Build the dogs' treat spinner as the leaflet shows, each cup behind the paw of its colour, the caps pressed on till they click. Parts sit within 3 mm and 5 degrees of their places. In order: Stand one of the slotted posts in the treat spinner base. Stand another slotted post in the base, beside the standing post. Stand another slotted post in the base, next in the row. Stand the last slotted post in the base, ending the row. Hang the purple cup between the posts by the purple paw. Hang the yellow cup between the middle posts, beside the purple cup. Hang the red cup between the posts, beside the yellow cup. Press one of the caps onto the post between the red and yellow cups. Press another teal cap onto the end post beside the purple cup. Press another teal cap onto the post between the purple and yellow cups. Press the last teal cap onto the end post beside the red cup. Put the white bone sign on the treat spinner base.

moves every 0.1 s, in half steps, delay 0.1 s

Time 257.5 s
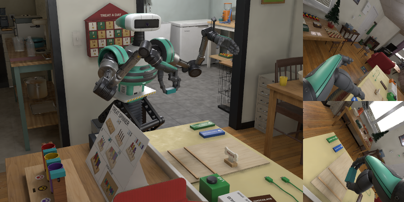C519 R521617631515596478583500556044t515517624i524576626m506577625r490543556l478542551e442626654 L611594751490538408401488505096t515512623i521394624m504394625r487393622l472396602e574643837

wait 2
B499496499
B496490499
B493482498
B490475497
B487468495
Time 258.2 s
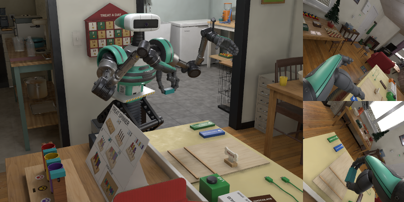C519 R518617630515596478583500556044t515517624i524576626m506577625r490543556l478542551e438626652 L608594750490538408401487506096t515512623i521394624m504394625r487393622l472396602e571643835

B485462494
B483457494
B482453494
B480449492
B481443487
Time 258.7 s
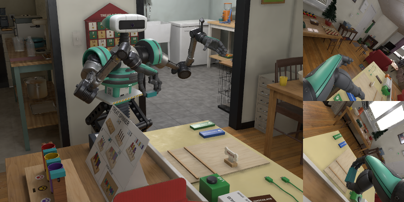C519 R496617620515596478583500555044t515517624i524576626m506577625r490543556l478542551e419626645 L587593739489538408401488507096t515512623i521394624m504394625r487393622l472396602e552643826

B480442489
B480446494
L521510500 B479450495
B479453495
R497496500499500498500 B479455495
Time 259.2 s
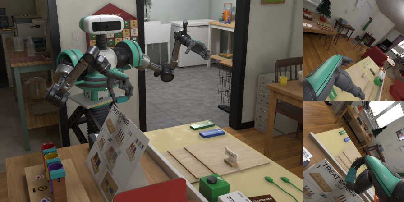C519 R465617605514596477585500552044t515517624i524576626m506577625r490543556l478542551e391626632 L561594719485538409401488511096t515512623i521394624m504394625r487393622l472396602e527645808

B482458495
B485463495
L510504494 B488469495
B490475497
B493482498
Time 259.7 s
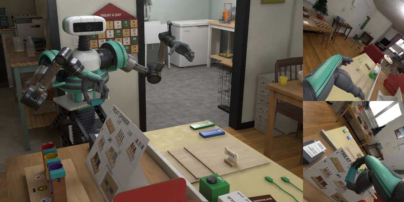C519 R440617596514596476586500551044t515517624i524576626m506577625r490543556l478542551e368626624 L538594709484538409401488512096t515512623i521394624m504394625r487393622l472396602e507645798

B496490499
hold
hold
hold
hold
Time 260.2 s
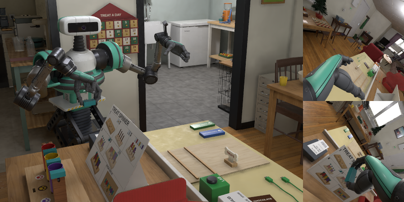C519 R435617594514596476586500550044t515517624i524576626m506577625r490543556l478542551e362626622 L533594707484538409402488513096t515512623i521394624m504394625r487393622l472396602e502645796

hold
R473510487503502500500 L499502496
R446518478505504503500e416494507
R421526470508506503500e396492511
R410530467508506503500
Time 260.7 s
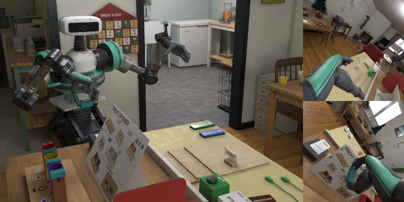C519 R430618593512597477587500549044t515517624i524576626m506577625r490543556l478542551e357626623 L534594707483538409402488513096t515512623i521394624m504394625r487393622l472396602e502646796

R405538463507506502500
R406544462507506502500 L503500495
R411552461507508502500
R415558463507508502500
R427564465507506502500
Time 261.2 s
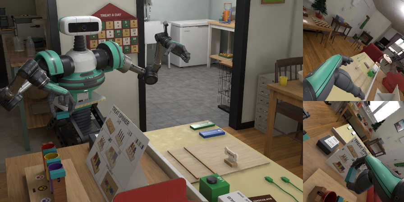C519 R406629585509598483590499544044t515517624i524576626m506577625r490543556l478542551e338627628 L533594707483538409402488513096t515512623i521394624m504394625r487393622l472396602e502646796

R443568470505504503500
R462570475505504503500e444508536
R476566478505504503500
R488558484504504502500
R497548487
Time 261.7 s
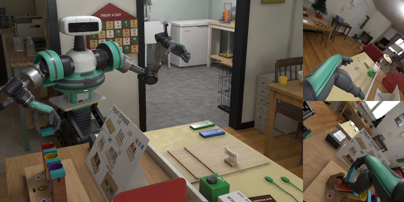C519 R391645581507599487591499540044t515517624i524576626m506577625r490543556l478542551e327629634 L533594707483538409402488513096t515512623i521394624m504394625r487393622l472396602e502646796

R504530489503502500500
hold
hold
hold
hold
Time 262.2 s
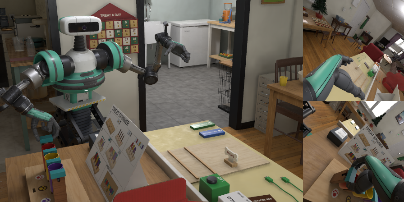C519 R390651581506599489592499539044t515517624i524576626m506577625r490543556l478542551e326631635 L533594707484538409402488513096t515512623i521394624m504394625r487393622l472396602e502646796

hold
R508500493
Rt507546482i497475493m499478493
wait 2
R506510489
R505516490501500502500
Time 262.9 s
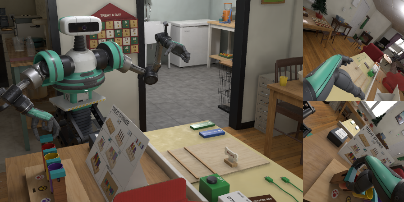C519 R390651581506599489592498539044t518517624i523576626m506576625r490543556l478542551e326631635 L533594707484538409402488513096t515512623i521394624m504394625r487393622l472396602e502646796

R505518490t502546482
R506514492
R506508495
R504506502499498498500
R507508505488498495500
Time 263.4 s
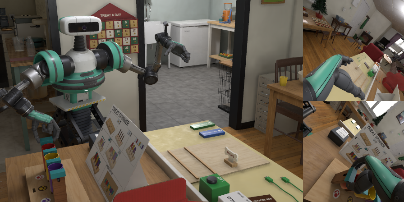C519 R390654582506599489592499539044t517517624i523576626m506576625r490543556l478542551e325632636 L533594707484538409402488513096t515512623i521394624m504394625r487393622l472396602e502646796

R507510505477498488500e455534549
R504512502474498488500e461544552
R503512497479498491500e472548548
R505516493489500496500e486540536
R509516492t502546482i499475493e491530526
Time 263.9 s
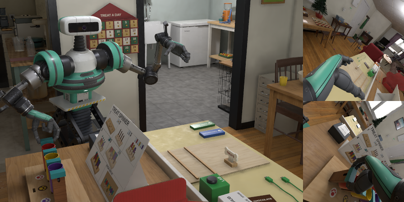C519 R389656583513595472592499540044t516517624i523576626m506576625r490543556l478542551e319637643 L533594707483538409402488513096t515512623i521394624m504394625r487393622l472396602e502646796

R509512492e491522521
R509508495502498499500e492520518
hold
hold
R510514494t507552476i497472491m499474491
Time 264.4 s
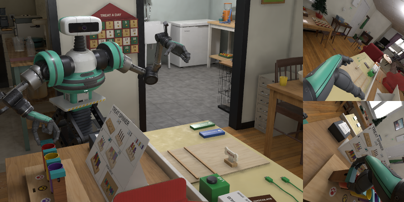C519 R389657583514594470592499540044t513517624i524576625m506577626r490543556l478542551e319638643 L534594707483538409402488513096t515512623i521394624m504394625r487393622l472396602e502646796

R510520494t508557470i497469489m499471488
R509528492t509558469i497468489m499470488
R509536489
R509542489m498469486
R509546489
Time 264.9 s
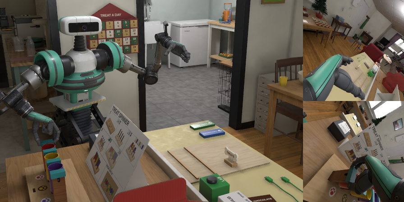C519 R390658582514594469592499539043t513517624i526575625m507576625r490543556l478542551e319639644 L533594708484538409402488513096t515512623i521394624m504394625r487393622l472396602e502646796

hold
hold
Rm499471489
hold
R506528492
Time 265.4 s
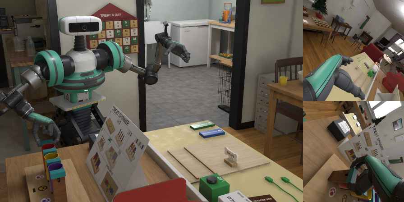C519 R390658582515594469592498539043t512516623i526574625m505574624r490543556l478542551e320640644 L534594708483538409402488513096t515512623i521394624m504394625r487393622l472396602e502646796

R505516493
R503506495
R505496496
R505490496
R506486498 L502498496500500500500
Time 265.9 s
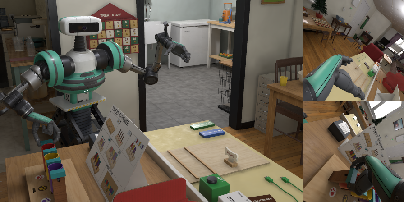C519 R390658582514595470592499540044t512515624i526574625m504575624r490543556l478542551e319639644 L534594707484538409402488513096t515512623i521394624m504394625r487393622l472396602e502646796

R507488496 L503500497
R507496496
hold
hold
R507512496t506549481i495477493m501478492
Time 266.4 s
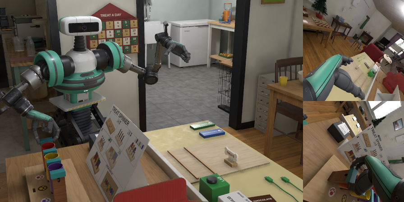C519 R389656583514595471592499540044t513515624i526574625m505574624r490543556l478542551e319638643 L534594707484538409402488513096t515512623i521394624m504394625r487393622l472396602e502646796

R507518496t501518497i498492499m500492498
R507516496t500499500i501500500m499500500
Rt500499500i502501500m499501500
R507502496t500499500i501502500m500502500
R507500496t500499500i500502500m500502500
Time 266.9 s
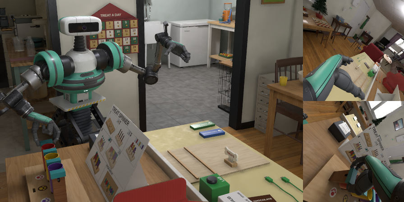C519 R389658583514595471592499540049t513512624i527576625m504576624r490543556l478542551e319639644 L534594707484538409402488513096t515512623i521394624m504394625r487393622l472396602e502646796

Rt501496499i500505500m500505500r500499501l500499501
R509498495t501492500i499511500m501511501r500498504l500500503
R509484498t502493500i498511500m501512501r500499503l500499503
R509464498500500500500t501497501i498507500m501508501r500499507l501498506
R515440493495504497500i498501500m501501500r500499505
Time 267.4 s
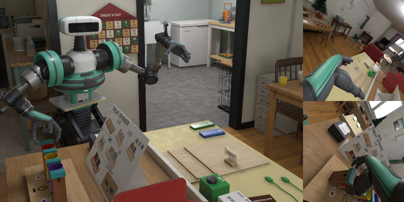C519 R389655583514595471592499540067t514505624i525587625m505588625r490541559l478541554e319638643 L534594707484538409402488513096t515512623i521394624m504394625r487393622l472396602e502646796

R527424482492510494500m501498500r500499505l500500503e492484499
R544416465489512491500t501501500r500500502l500500502
R556420452488512492500r500500502
R558434447488512492500e511466480
R552450450491510492500l501500501e517486483
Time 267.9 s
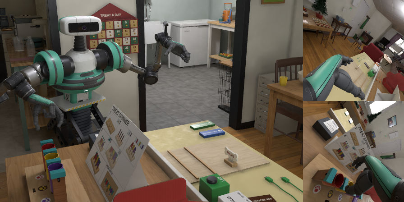C519 R396636576514591461595498530066t515506624i524587625m506587625r490540566l478539559e319626638 L534594707484538409402488513096t515512623i521394624m504394625r487393622l472396602e502646796

R548458451493508492500e512482487
R539470453496508495500e503468492
R536468453495508497500e505476493
R533460453493510492500e509488492
R532464454493510492500e509492492
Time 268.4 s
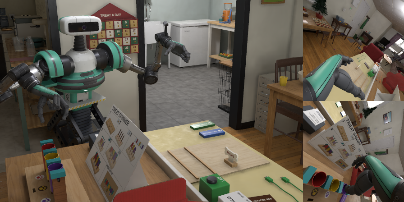C519 R405625567515588454597496524066t515506624i524587625m506587625r490540566l479539560e327621632 L534594707484538409401488513096t515512623i521394624m504394625r487393622l472396602e502645796

R530462455492510494500e506488495
R522470465493508495500
R511484480
hold
hold
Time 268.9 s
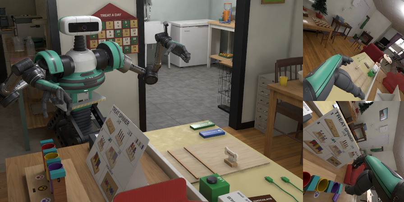C519 R410618561515585450598493518066t515506624i524587625m506587625r490540566l479539560e337622627 L534594707484538409402488513096t515512623i521394624m504394625r487393622l472396602e502646796

hold
B502504502
B506514506
B512527512
B517540518
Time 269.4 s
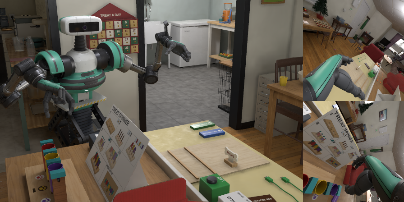C519 R414618561516585450598493519066t515506624i524587625m506587625r490540566l479539560e339622627 L536594709485539409401489512096t515512623i521394624m504394625r487393622l472396602e504646797

B521550523
B523557526
B525560528
B524559527
B522554525
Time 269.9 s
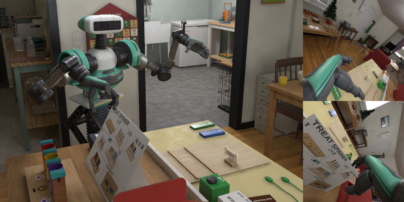C519 R458618575520585451596493528066t515506624i524587625m506587625r490540566l479539560e374622633 L567594733493538408401488503096t515512623i521394624m504394625r487393622l472396602e524646816

B519545521
R496502490 B515534516
B509521510
B505510504
B507507502
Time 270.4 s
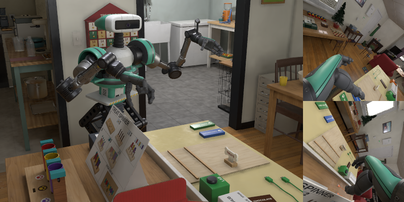C519 R491618589522585452594495534066t515506624i524587625m506587625r490540566l479539560e402622641 L589596754498538407401486497096t515512623i521394624m504394625r487393622l472396602e540645834

R472504482 B514514505
B522527513
B527541522
R522498504 B531552527
B533558530
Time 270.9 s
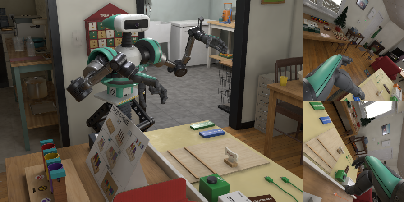C519 R508619592526585454592492537066t515506624i524587625m506587625r490540566l479539560e416622644 L600594760502539408401489493096t515512623i521394624m504394625r487393622l472396602e551644840

R504494505498500501500 B533558529
L494494490 B531553527
R494506487 B528546523
B523537519
B517526513
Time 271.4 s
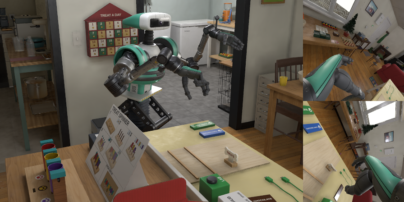C519 R553618612529585456589494546066t515506624i524587625m506587625r490540566l479539560e457621654 L629594789511538408402488484096t515512623i521394624m504394625r487393622l472396602e572643863

B509513507
hold
hold
R495504488
hold
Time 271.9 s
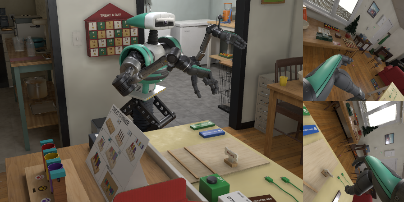C519 R560618616530585456588493547066t515506624i524587625m506587625r490540566l479539560e467621657 L633594793512538408402488482096t515512623i521394624m504394625r487393622l472396602e578643868

hold
hold
hold
hold
hold
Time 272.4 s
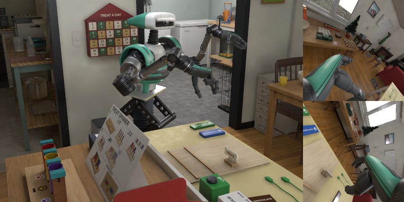C519 R561618616530585456588494547066t515506624i524587625m506587625r490540566l479539560e467621657 L634594794512538408402488482096t515512623i521394624m504394625r487393622l472396602e578643868

hold
R524522485499502498500t500505500i500496500m500496500 L503502495
R543544471497504497500t500510500i500490500m500490500
R558566460497506497500t500512500i500488500m500488500
R564574455496506495500t500511500i500489500m500488500
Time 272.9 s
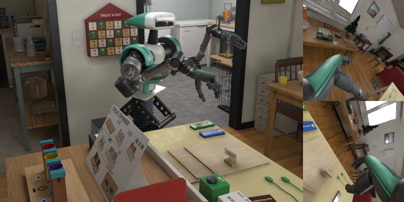C519 R566623613530584455589493546053t515513624i524581625m506581626r490540566l479539560e470623657 L634594794512538408402488482096t515512623i521394624m504394625r487393622l472396602e577644868

R566584457496504495500t500504500i500498500m500498499
R561588458496504495500t500499500i500499500m500498500
R555594460496504495500t500502500i500498500m500498500
R550598462496506495500t500505499i500496499m500496499r500500499l500500499
R541600467496506495500t500501500i500498500m500498500r500499500l500499500
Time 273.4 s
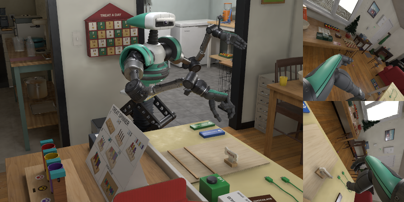C519 R581644605531582451590491543039t515519624i524573625m506573625r490540566l479539560e482631659 L634595794512538408402488482096t515512623i521394624m504394625r487393622l472396602e577644868

R533600471t500503500i500499500m500498500r500500499l500499500
R524590476497504497500t500509499i499496500m500495499r500500498l500500499
R516580481497504497500t500502500i500499500m500499500r500501500l500501500
R508568485t500498500i500501500m500502500r500500501
R507556486499502498500
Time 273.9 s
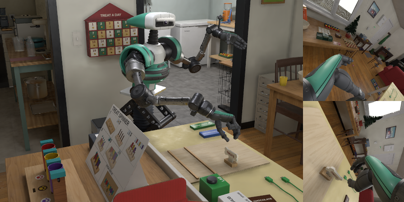C519 R587666601532580449591489540028t515526624i523570625m506569625r490540565l478539559e488639662 L634595794512538408402488482096t515512623i521394624m504394625r487393622l472396602e577644868

R505534488
hold
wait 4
R502506487
hold
R501506489
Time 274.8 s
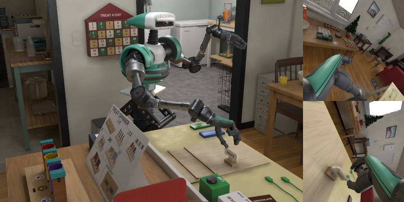C519 R587672600532579448591489539035t515522624i524572625m506572625r490540566l478539559e489641664 L634595794512538408402488482096t515512623i521394624m504394625r487393622l472396602e577644868

hold
hold
R505518490498500501500t500502500i500498500m500498500
R505532490498498504500t500504500i500496500m500496500
R506542492
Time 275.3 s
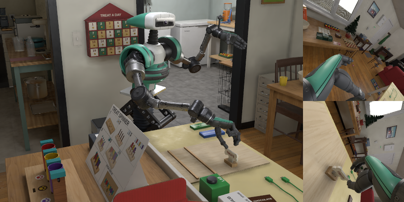C519 R587674601531579447591490539033t515523624i524571625m506571625r490540566l478539559e489641664 L634594794512538408402488482096t515512623i521394624m504394625r487393622l472396602e577644868

R506538489t500504500i500496500m500496500
R505536490498500501500t500503500i500496500m500496500
R504532489t500503500i500496500m500496500
R502528487t500503500i500496500m500496500
R502524487t500503500i500496500m500496500
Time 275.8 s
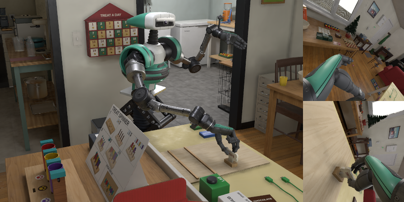C519 R588682601531579447591492540022t515528624i524565625m506565625r490540566l478539559e490643665 L634594794512538408402488482096t515512623i521394624m504394625r487393622l472396602e577644868

R502518487t500503500i500496500m500496500
R504516489t500503500i500496500m500496500
Rt499503500i500496500m500496500
R504508489501500502500t499503500i500496500m500496500
Rt500504500i500496500m500496500
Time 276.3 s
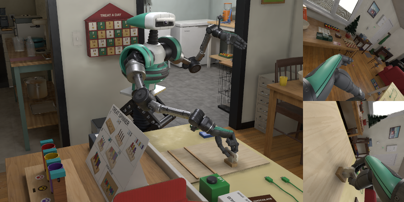C519 R588684601531579447591492540011t515532624i524559625m506558625r490540566l478539559e491644666 L634594794512538408402488482096t515512623i521394624m504394625r487393622l472396602e577644868

Rt500504500i500495500m500495500
Rt500504500i500495500m500495500
R504504486t500499500i500495500m499500500
Rt501507498i499498499m500498499r500500499
R504504486t502515494i498495497m500495496r500500497l501500498
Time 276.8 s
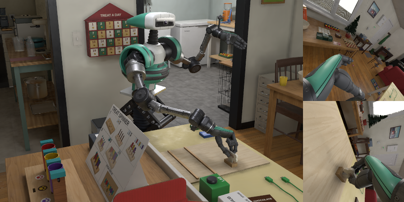C519 R588684601530579447591492540006t515533625i524554626m506555626r490540566l478539559e491644666 L634594794512538408402488482096t515512623i521394624m504394625r487393622l472396602e577644868

R504500489t502522492i498493496m500491495
R504492489t502519493i498492496r500500497l501500497
R502484487i498490496r500500497
R502476487l501500498
R504470489r500500497l500500498
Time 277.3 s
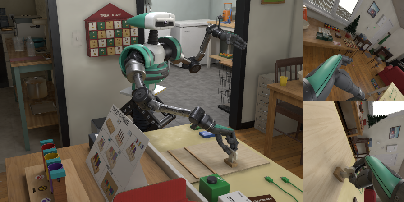C519 R588681601530579447591492540003t515536624i524554625m507554625r490540562l479540556e491644665 L634594794512538408402488482096t515512623i521394624m504394625r487393622l472396602e577644868

R502464490
R492446488500496500500r500500497l500500498e459478483
R482428489502492499500e452472478
R471410488502492499500i498491497r500501498l500501498
R462404490502492499500
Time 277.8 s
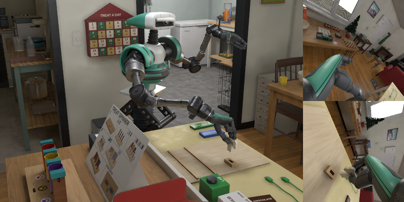C519 R585666601532579448590491543003t515536624i524554625m507554625r490540558l479540553e487639663 L634595794512538408402488482096t515512623i521394624m504394625r487393622l472396602e577644868

R457398487500492500500
R453402488501492502500i498491496r500501499l500501499
R453402488501492502500
R453402488502492499500
R451400487502492499500r499501499l500501499
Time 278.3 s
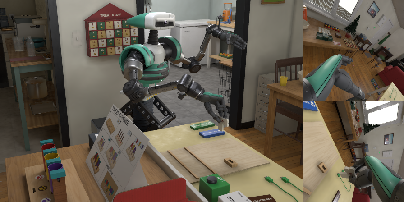C519 R573640600536579451586492549003t515536624i524554625m507554625r490541557l478541552e479631658 L634594794512538408402488482096t515512623i521394624m504394625r487393622l472396602e578644868

R451402487500492500500
R454408487500492500500
R457416487503494500500
R465428488503494500500
R473440487500494500500
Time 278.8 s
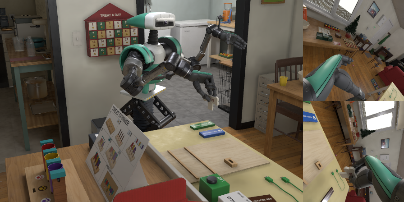C519 R561616600540579454583490555003t515536624i524554625m507554625r490542556l478542551e477622656 L634594794512538408402488482096t515512623i521394624m504394625r487393622l472396602e578644868

R485466489
R496488490
R502500490
hold
hold
hold
